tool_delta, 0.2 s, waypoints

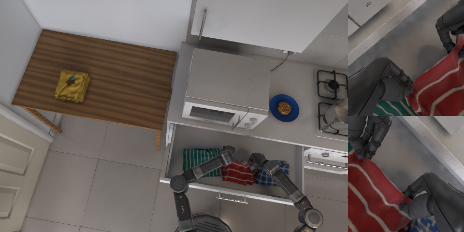R 574 1600 257, -8 97 -22, -9 21 97, 0, tips 15 37 125, 24 51 126, 7 51 127, -10 43 56, -22 42 51. L 434 1591 292, 10 96 -26, -37 -21 -90, 0, tips 16 -39 125, 22 -51 126, 5 -49 125, -13 -47 121, -28 -49 109. Base. Camera 2441, 5 94 34, 100 -5 0

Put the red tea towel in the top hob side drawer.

R494520519498500500500t505541478i494480490m497479486r500499500l501499501 L492478521502499500500t505461478i496524488m500510494r500500500l500500500 B500500500
